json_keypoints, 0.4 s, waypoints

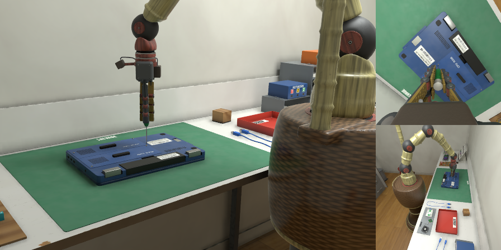R 531 292 133, -1 -1 -100, -76 65 0, 13. Base. Camera -498 965 448, 74 -61 -27, -63 -78 2
{"arm": {"points": [531.7, 293.1, 252.5, 543.6, 281.7, 132.5, 518.4, 303.0, 132.5]}, "base": [0.0, 0.0, 0.000]}

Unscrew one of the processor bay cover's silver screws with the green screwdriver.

{"arm": {"points": [530.4, 291.4, 242.5, 539.5, 292.9, 122.4, 520.0, 288.7, 122.6]}, "base": [0.5, 0.3, 0.000]}
